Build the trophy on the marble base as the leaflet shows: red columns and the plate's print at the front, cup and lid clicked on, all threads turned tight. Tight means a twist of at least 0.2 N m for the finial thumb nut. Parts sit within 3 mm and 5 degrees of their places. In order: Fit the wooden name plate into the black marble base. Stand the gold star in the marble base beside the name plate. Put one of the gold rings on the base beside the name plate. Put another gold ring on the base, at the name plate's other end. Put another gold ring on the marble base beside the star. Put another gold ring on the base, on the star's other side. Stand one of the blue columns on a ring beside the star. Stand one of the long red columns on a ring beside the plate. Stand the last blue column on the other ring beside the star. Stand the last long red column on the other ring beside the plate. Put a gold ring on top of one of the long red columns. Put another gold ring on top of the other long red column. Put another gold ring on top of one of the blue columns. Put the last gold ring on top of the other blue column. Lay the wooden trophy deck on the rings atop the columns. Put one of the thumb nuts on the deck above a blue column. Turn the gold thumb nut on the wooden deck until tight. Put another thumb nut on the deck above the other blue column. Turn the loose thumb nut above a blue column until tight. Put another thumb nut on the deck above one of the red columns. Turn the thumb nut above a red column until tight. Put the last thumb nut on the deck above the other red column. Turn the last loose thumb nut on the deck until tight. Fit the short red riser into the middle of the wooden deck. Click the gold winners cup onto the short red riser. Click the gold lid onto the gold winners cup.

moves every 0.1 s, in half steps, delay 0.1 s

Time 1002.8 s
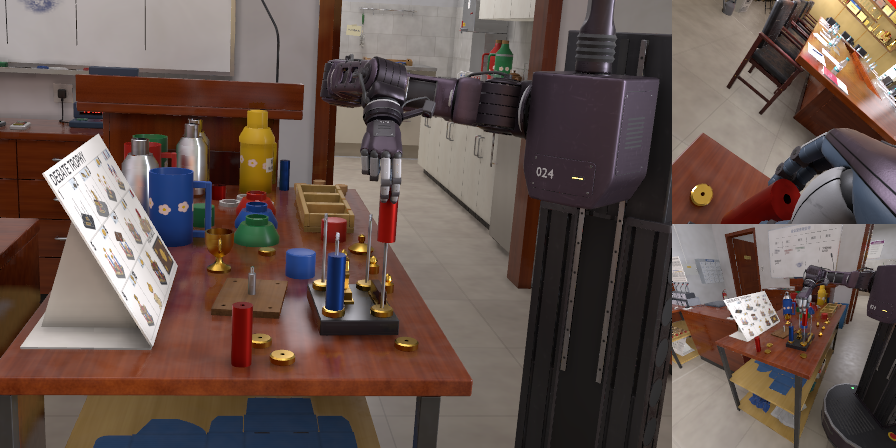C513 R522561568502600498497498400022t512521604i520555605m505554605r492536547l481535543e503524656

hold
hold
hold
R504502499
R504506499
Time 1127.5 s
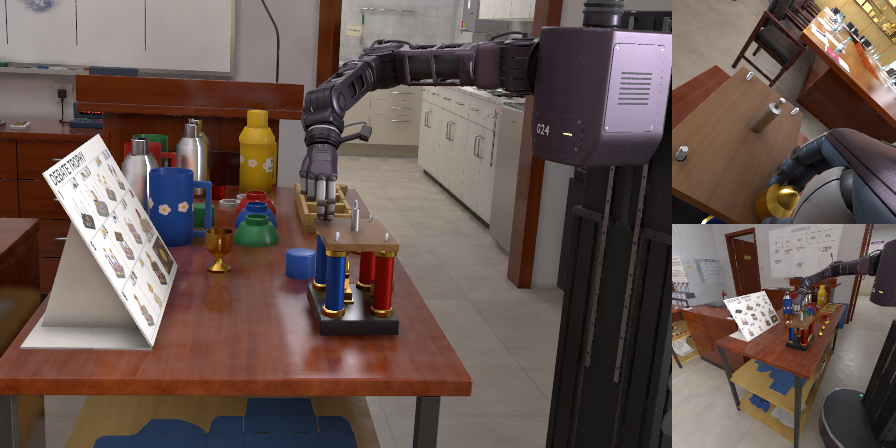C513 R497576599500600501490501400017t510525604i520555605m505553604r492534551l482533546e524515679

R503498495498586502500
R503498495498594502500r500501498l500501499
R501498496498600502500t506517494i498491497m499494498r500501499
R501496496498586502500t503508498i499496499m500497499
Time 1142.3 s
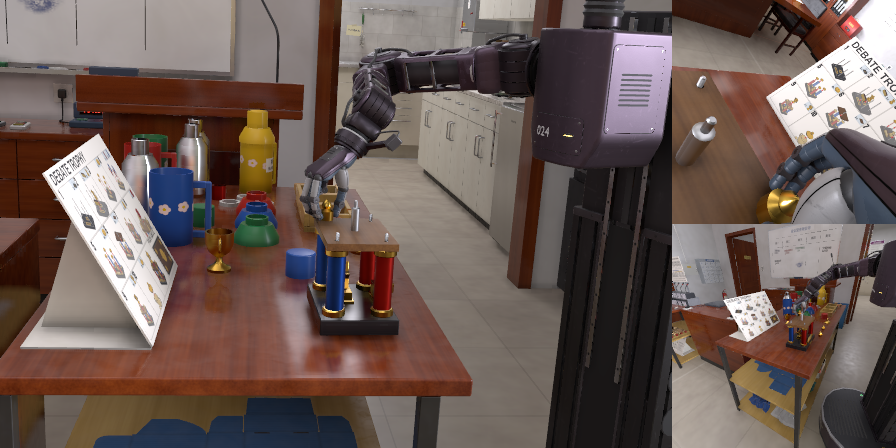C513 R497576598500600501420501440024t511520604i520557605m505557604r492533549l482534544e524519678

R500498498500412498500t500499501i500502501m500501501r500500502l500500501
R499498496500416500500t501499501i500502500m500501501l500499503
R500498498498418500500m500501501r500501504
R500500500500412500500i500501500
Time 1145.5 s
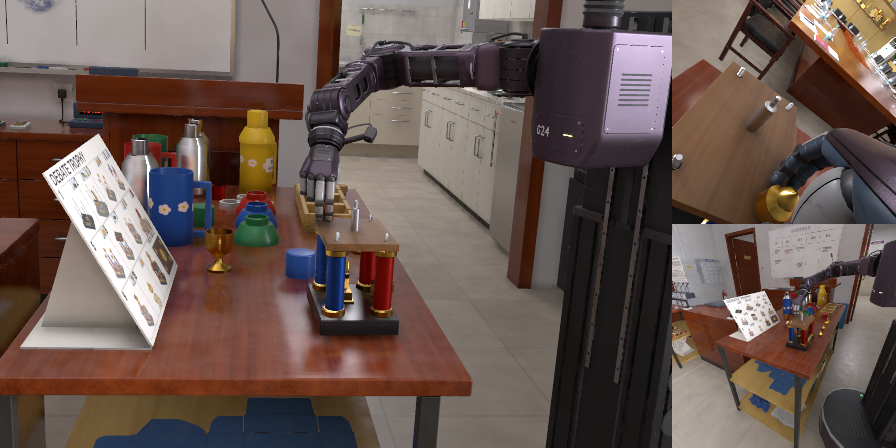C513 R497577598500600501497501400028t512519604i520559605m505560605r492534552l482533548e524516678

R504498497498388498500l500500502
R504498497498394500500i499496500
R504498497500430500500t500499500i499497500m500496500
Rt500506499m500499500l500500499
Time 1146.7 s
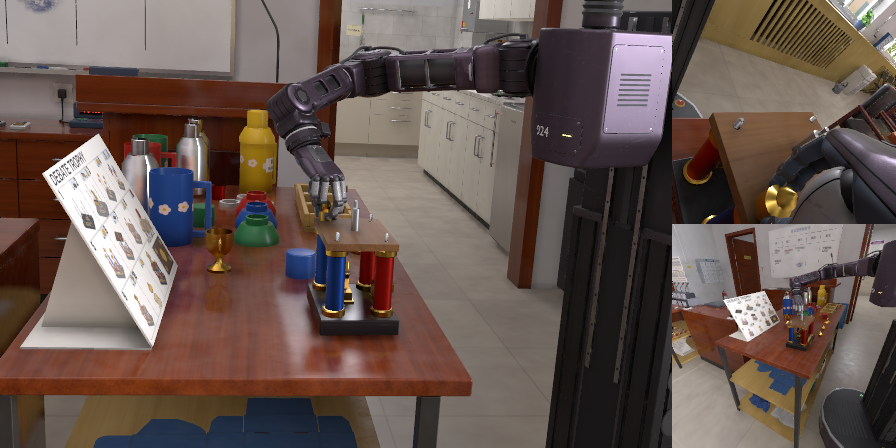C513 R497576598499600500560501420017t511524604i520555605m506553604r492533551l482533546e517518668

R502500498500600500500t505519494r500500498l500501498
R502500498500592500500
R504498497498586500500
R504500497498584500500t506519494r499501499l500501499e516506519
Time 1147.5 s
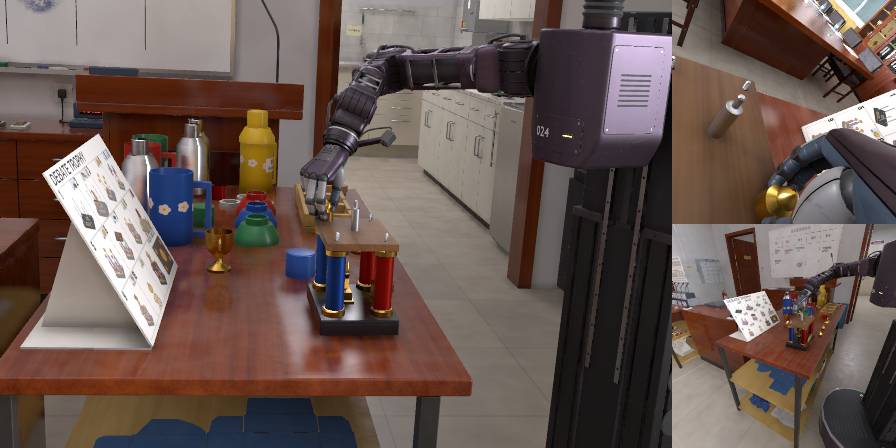C513 R497576599501600501436501424017t511525604i521555605m505554604r491534548l482535543e525518680

R501498496498566502500t499500500i500499500m499500500
R501498496498516502500t500498500i500502500m500502500
R501500496500450500500t501497500i500504500m500504500e515480524
R502500500502408500500t502498500i500504500
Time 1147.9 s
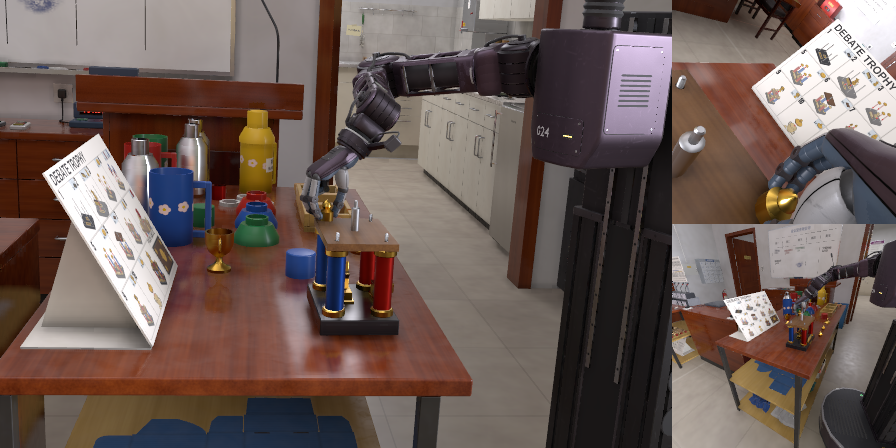C513 R497576598500600500409500458020t509522604i521555605m505554604r491534548l482535543e522522676

R502498500500402500500i500502500
R502498500500410500500t500498500m500501500r500500502l500500501
R500498498500412500500t501499500i500501500m500502500r500500503l500498502
R500498498498414500500m500502501l501498504e489488488
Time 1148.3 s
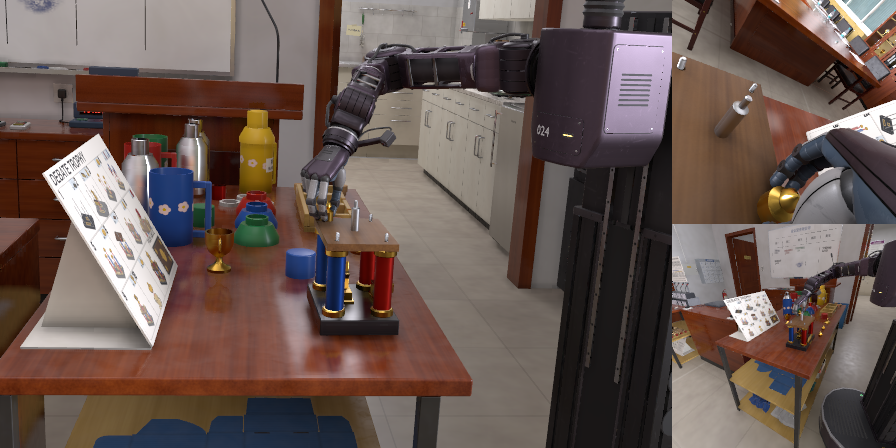C513 R498577598500600502454501411026t511520604i521558605m505558604r491534548l482535543e525517681

R500498498498414500500r500500505l500499502
R502498498500406500500t501499500l500500502
R504498497500396498500t501505500i499496500m500495500r500500504l500500504
R503498495500386498500
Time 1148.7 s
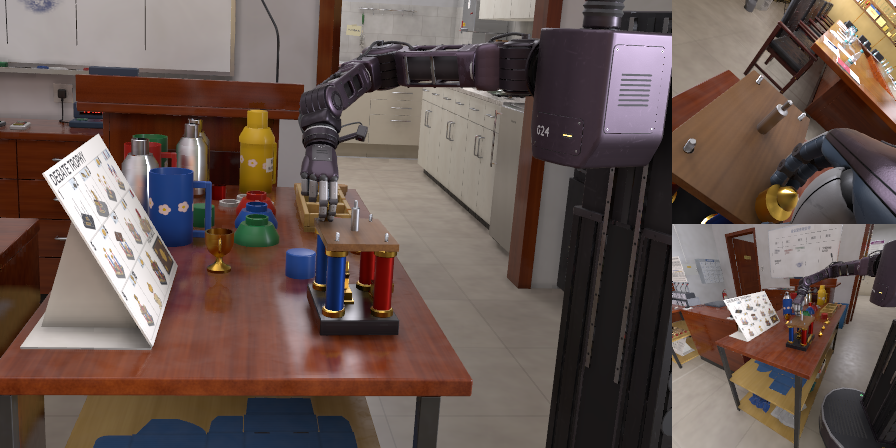C513 R497576599499600501507501400028t512519604i521559605m505560605r491534553l482533546e522516676

R504500497500396498500t500505500i500496500m500495500e461510426
R504500497500436500500t500501500i500501500m500499500
R504498499500486500500t500509498i499498500m500497499r500500499l501500499
R504498501502542502500t501517494i499494498m500494497r500500497l501500498
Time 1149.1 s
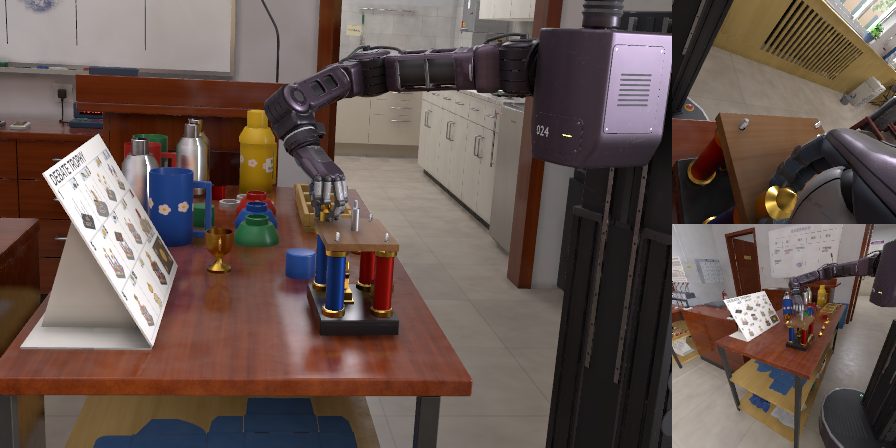C513 R497576598500600500574500433022t513521605i520556605m505555605r491534556l482533550e515518664

R502500500502584502500t501519494i499492498m500493497
R502498500500604500500l500500498e538486568
R504498499498606500500t503519494i499491498m499492497r500500498l500500498
R504498497500596502500t505518494r500500498
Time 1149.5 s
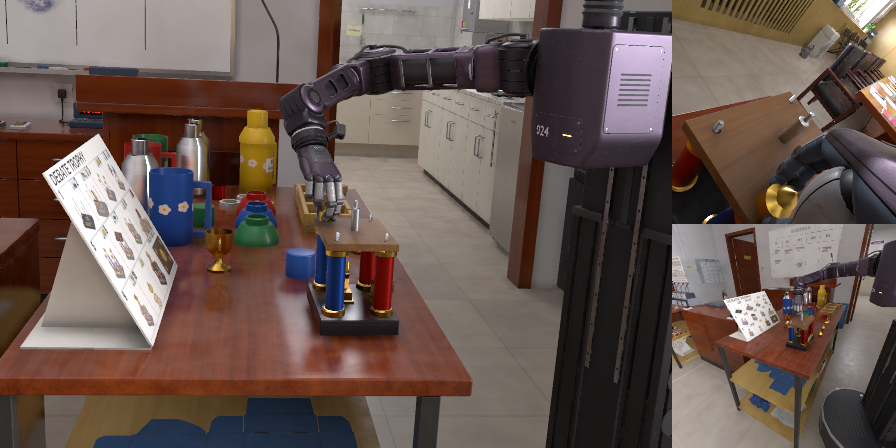C513 R497577598500600501543501410017t511524604i520555605m505554604r491534553l482533548e520517673

R504498497500586502500t505519493i498490497m500492497r500500498l501501498
R504498497498584500500t506520493m500492497r500500498
R505498497498584500500e516520517
R504498497498588500500r500500498l500500498
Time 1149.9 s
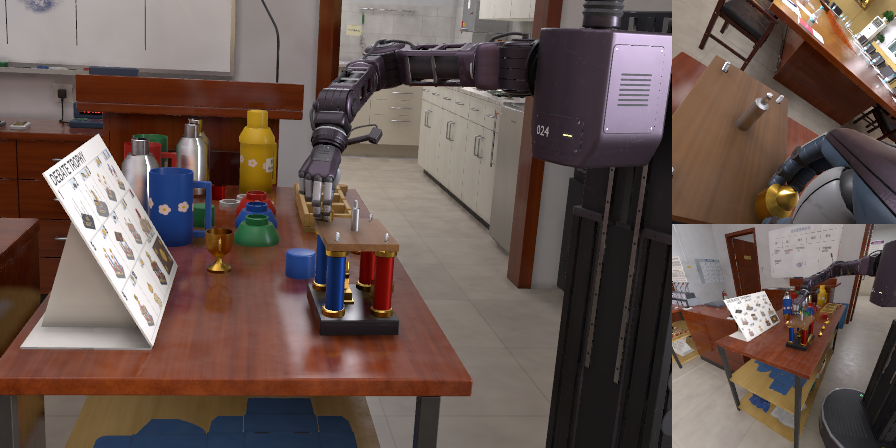C513 R497577599500600501469501405016t510525604i520555605m505553604r492534551l482534545e525515680

R503498495498596502500
R501498496498598502500t505514496i499493498m500495498
R501496496498578502500t501504499i500498499m500498499r500500501l500500501e477516464
R501496494500540502500t500499500i500501500m500501500
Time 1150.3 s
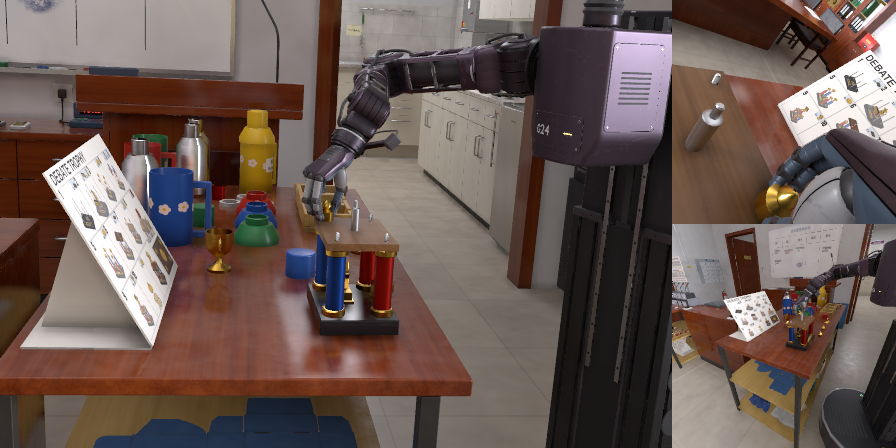C513 R497577599501600500417501445017t510525604i520555605m505553604r492534549l482534544e524521678

R501498494500476502500t500497500i500504500m500504500
R501498496500420500500t501497500i500505500m500505500
R502500500500402500500i500502500e523472536
R502498500500406500500
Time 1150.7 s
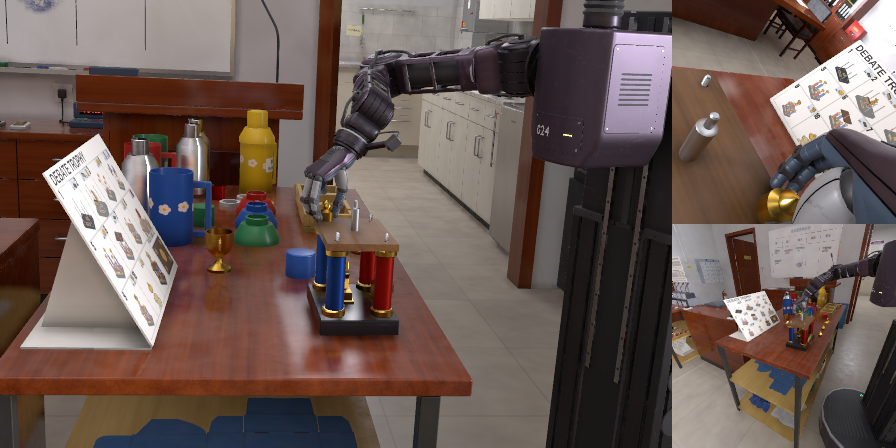C513 R497577598501600501422501437024t510520604i520558605m505557605r492534550l482534545e524520679

R502498498500412500500t501499500i500500501m500501500r500500501l500500501
R500498498500416500500t502499500i500501500m500501500r500500502l501499502
R500498498498416500500i500501500m500502500l501498503
R502500498500408500500m500501501r500500502
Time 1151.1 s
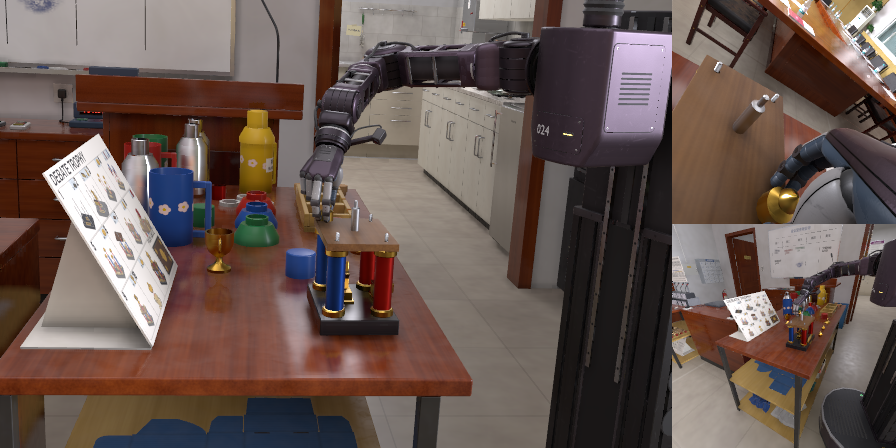C513 R497576598500600501477501403027t511519604i520559605m505559605r492534551l482534546e525516680

R504500497500396500500t501502500i500498500m501499500r500500504l500500503e468510453
R504498497500390498500t501505500i500496500m501496500
R504496497500388498500i500496500m500495500
R504498497500418498500t500504500i500496500m500496500
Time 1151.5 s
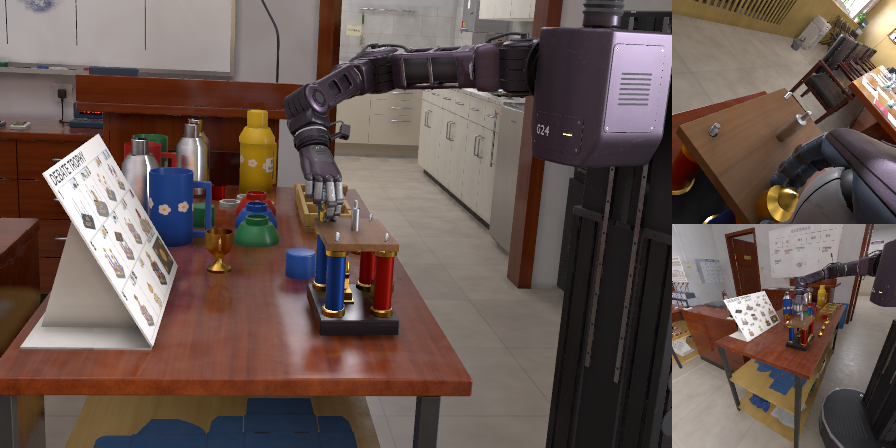C513 R497576598499600501546501411024t512521604i520558605m506558605r492534555l482533549e519518671

R504498497500464500500i500499499m500499499
R504500499500520502500t500512497i499496499m500497498r500500498l500500498e505492513
R502500500502570502500t501520493i499492497m499493497
R502498500500598500500t502520493i499492498r500500497
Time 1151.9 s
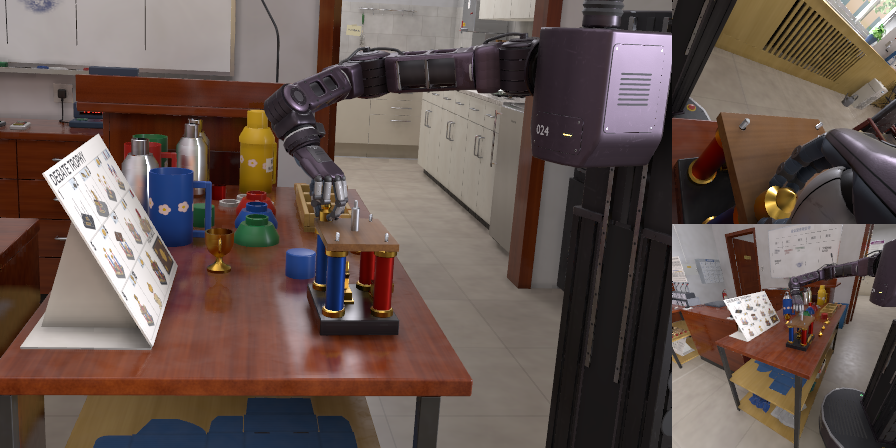C513 R497576598500600500570500428020t513522605i520555605m505555604r492534555l482533549e516519665

R502498498500604500500t503520493i499490497m500491497l501500498
R502498498500598502500r500500498
R502498498500590502500r500500498l501500498e523480534
R504498497498584500500r500500498l500500498
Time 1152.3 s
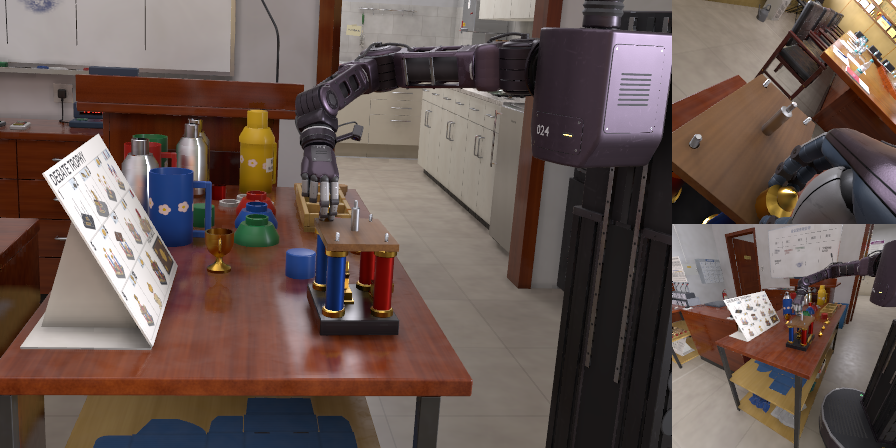C513 R497577598500600501514501401018t512524604i521555605m505554604r492534552l483533547e523516677

R504500497498584498500e516514517
R502500498500586500500r500500498l500500498
R502498498500594500500
R500498498500602502500t505518494i498492498m499493497
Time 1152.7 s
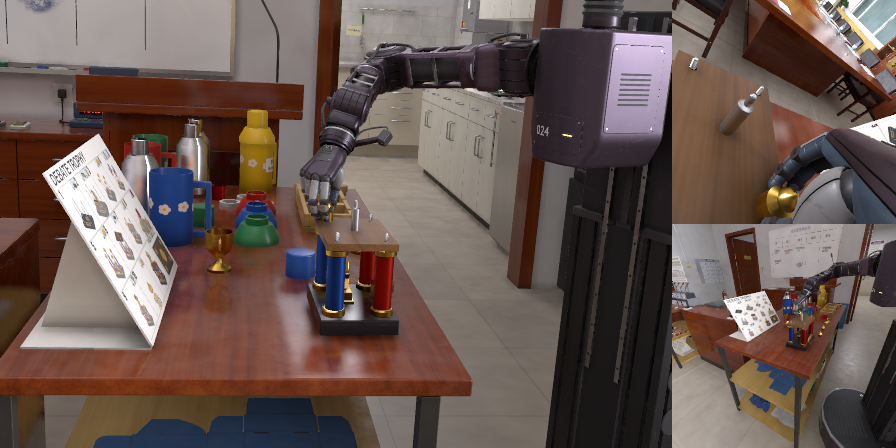C513 R497577598500600501448501415018t511524604i521554605m506554604r492533550l482533545e526517681

R500498498498588502500t502508498i499496499m500497499
R500498498498562502500t500499500i500501500m500501500r500500501l500500501
R500500498502502500500t500498500i500503500m501503500
R500500498504438499500t501497500i500504500m500504500
